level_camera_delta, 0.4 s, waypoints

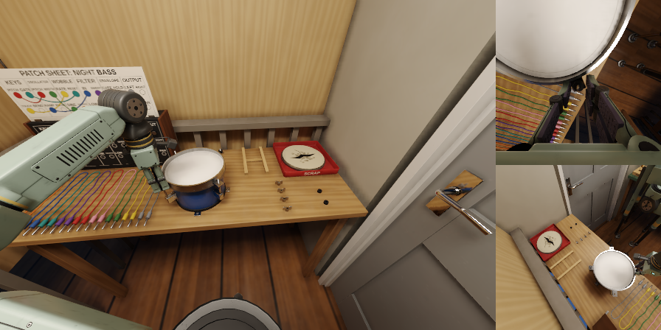R -283 378 377, -1 100 0, 47 0 -88, 26. Head -16 39. Camera 533, 0 63 78, 100 0 0

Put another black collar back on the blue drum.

R523468502500504500503
